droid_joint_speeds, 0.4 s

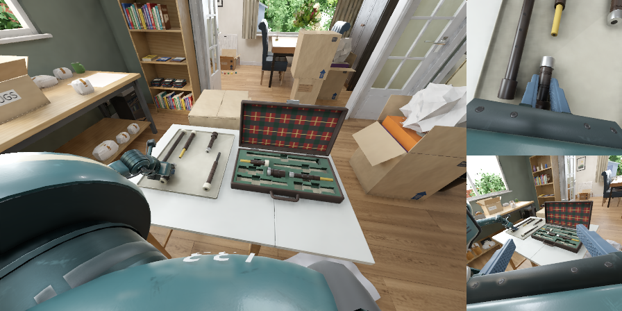R joints -21 37 58 128 -49 81 -48, 296 -319 341, 50 86 -7, 86 -50 6, 110. L joints -40 52 27 116 -141 56 31, 354 508 26, 53 20 -83, 34 -94 -1, 21. Torso joints 357. Base. Head 30 43. Camera 101 42 540, 63 37 -68, 50 -86 0

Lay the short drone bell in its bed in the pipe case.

[0.00, 0.00, 0.00, 0.00, 0.00, 0.00, 0.00, 0.00, -0.04, 0.03, 0.13, 0.09, 0.08, 0.11, 0.00, 0.88, 0.000, 0.000, 0.000, 0.000, 0.00, 0.00]
